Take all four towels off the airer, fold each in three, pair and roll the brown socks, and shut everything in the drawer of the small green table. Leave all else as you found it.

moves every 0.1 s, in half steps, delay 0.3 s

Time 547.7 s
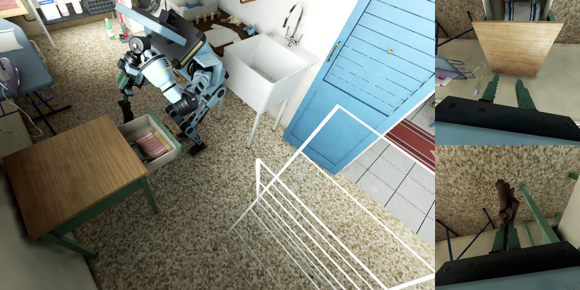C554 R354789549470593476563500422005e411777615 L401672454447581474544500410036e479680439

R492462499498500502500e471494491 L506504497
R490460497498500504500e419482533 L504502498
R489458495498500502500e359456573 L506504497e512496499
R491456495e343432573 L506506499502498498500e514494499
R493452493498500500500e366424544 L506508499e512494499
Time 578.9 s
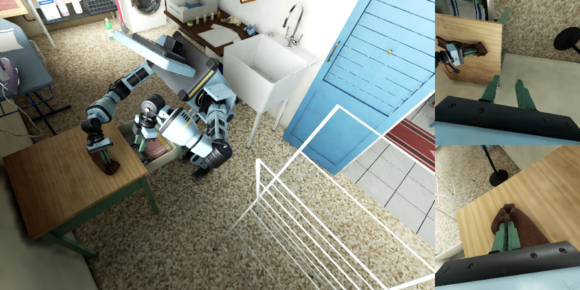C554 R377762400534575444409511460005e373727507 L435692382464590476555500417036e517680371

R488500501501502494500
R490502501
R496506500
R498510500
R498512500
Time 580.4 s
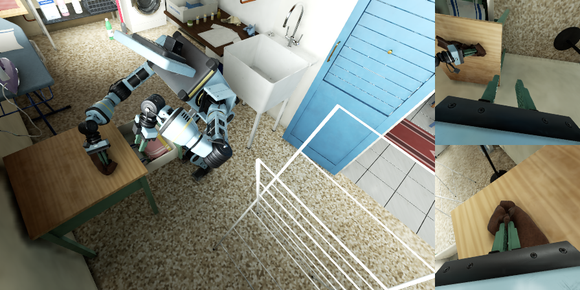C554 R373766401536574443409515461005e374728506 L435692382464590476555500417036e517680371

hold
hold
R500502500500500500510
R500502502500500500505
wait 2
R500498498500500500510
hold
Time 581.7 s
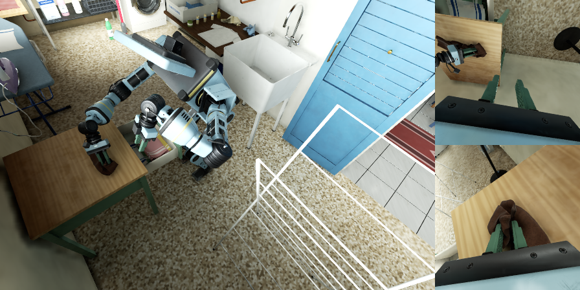C554 R373766401536574444409515461020e374727506 L435692382464590476555500417036e517680371

hold
R498498502
R497490506
R493484509
R493482511
R493482511
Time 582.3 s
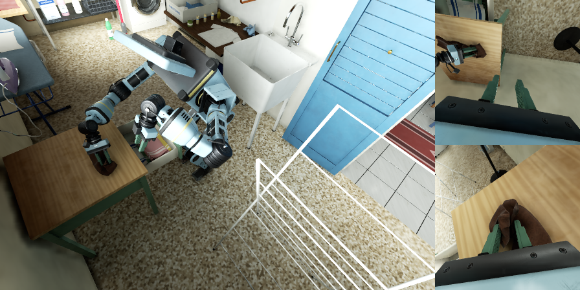C554 R373766401537574444409515461030e374727506 L435692382464590476555500417036e517680371

R491482511
R493478511500500498503
R493468511
R493462511500500500507
R493458509
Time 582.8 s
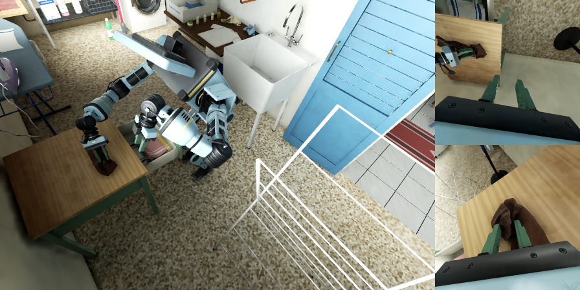C554 R371761404536574444409515461030e372726509 L435692382464590476555500417036e517680371

R493460509500500500508
R493458511
R493464509
R496482504
hold
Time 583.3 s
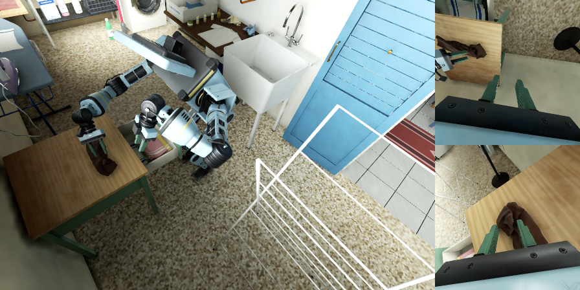C554 R369750407537574443409515461040e369723511 L435692382464590476555500417036e517680371

hold
R500500500
B500499500
B500496500
B500491500
B500485500
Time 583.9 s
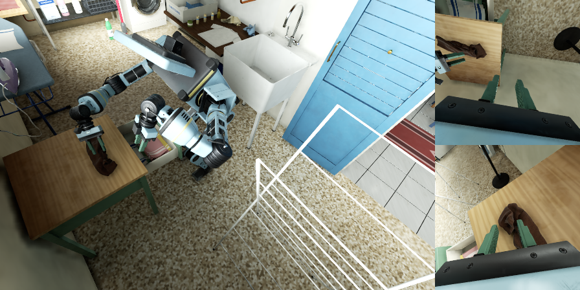C554 R368747408537574443409515461040e367722512 L435692382464590476555500417036e517680371

B500480500
B499475500
B499472500
B499469500
B500466499
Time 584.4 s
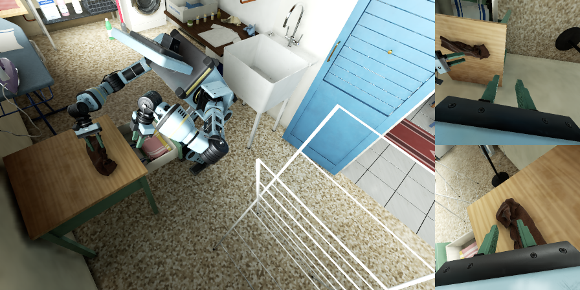C554 R364747413537574443409515461040e364721517 L430692388464590476555500416036e513680376

B500464499
B500463500
B499464500
B499465500
B499466500
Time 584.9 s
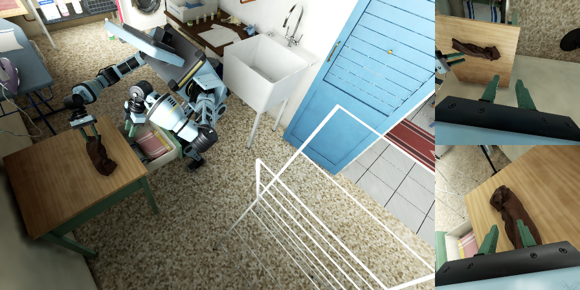C554 R352747428537574443409515461040e353721530 L419692402464590476555500416036e503680389

B500469500
B500472500
B500476500
B499481500
B499486500
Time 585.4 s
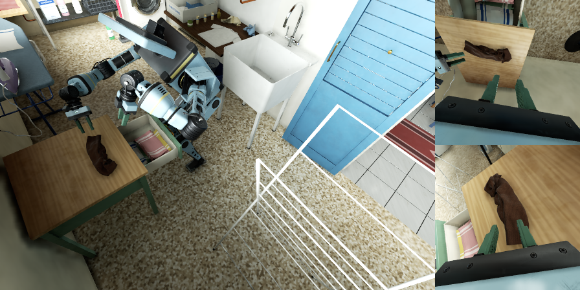C554 R341747442537574443409515461040e342722545 L408691417464590476555499416036e491680404

B500491500
hold
hold
hold
hold
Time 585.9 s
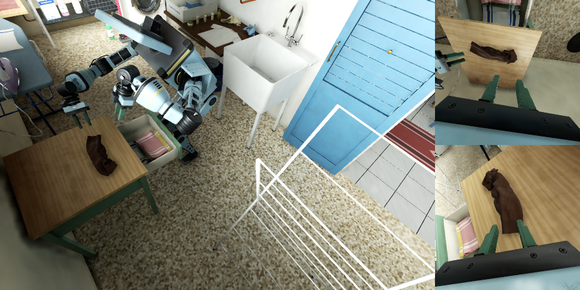C554 R336747449537574443409515461040e336722553 L403691423464590476555499416036e485680412

hold
hold
hold
R501492524501488508504 L495514492502498502503
R499486548502478518508 L491528487506494503500
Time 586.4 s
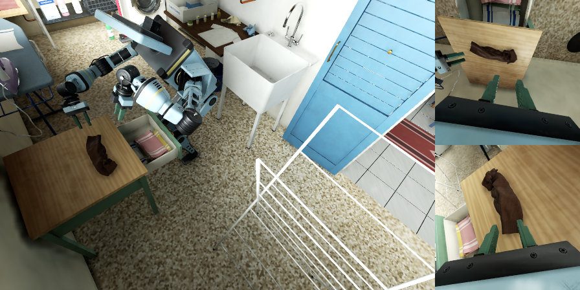C554 R336747448537574443409515461040e336722553 L403692423464590476555500416036e485680411

R496482561502474522500 L490534483507492505500
R498482559504474520504 L490534483507494505500
R500482558504472520500 L490534483507494505500
R500482558504472520504 L488534483507494505504
R498482559502472520500 L488532483507494505500
